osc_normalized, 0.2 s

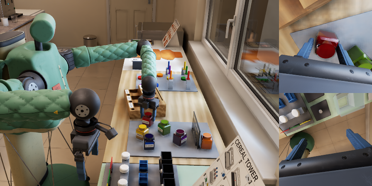R 564 -686 292, 0 0 -100, 0 -100 0, 110. L 656 25 58, 0 0 -100, 94 -33 0, 63. Base. Camera 825 -1337 860, -14 89 -43, 99 17 2

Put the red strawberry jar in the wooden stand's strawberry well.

[0.000, 0.000, 0.000, 0.000, 0.000, 0.000, -1.00, 0.000, 0.000, 0.000, 0.003, 0.007, 0.004, 0.20, 0.000, 0.000, 0.000]
